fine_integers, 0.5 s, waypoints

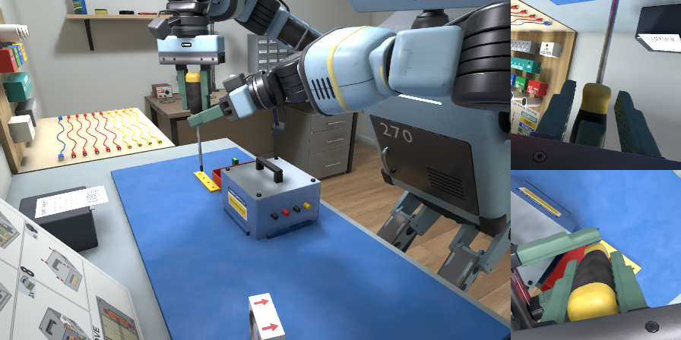R 588 -137 230, 1 2 -100, 78 -63 0, 29. L 585 -134 203, 71 -58 -39, 63 77 0, 39. Base. Camera 779 472 365, -42 -81 -40, -88 47 -1
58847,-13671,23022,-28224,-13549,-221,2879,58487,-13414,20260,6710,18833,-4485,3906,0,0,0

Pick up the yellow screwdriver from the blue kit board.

58839,-13659,23100,-28216,-13563,-216,0,57835,-12877,20562,6706,18825,-4488,5529,13,-8,1
